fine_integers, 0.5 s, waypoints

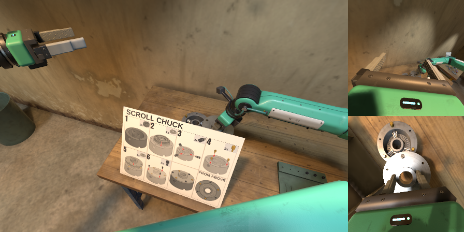R 513 -287 124, 24 18 -95, 57 -82 -1, 56. L 577 149 508, 44 -90 -7, -89 -44 14, 110. Base. Camera 132 -15 691, 63 -12 -77, -19 -98 0
51331,-28664,12387,-28723,-9044,-4386,5573,57737,14905,50791,16334,-8718,13927,11000,0,0,0

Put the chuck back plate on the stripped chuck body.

52242,-26271,11733,-28439,-9680,-4508,4564,57645,14919,50827,16315,-8722,13944,11000,-2,2,-2
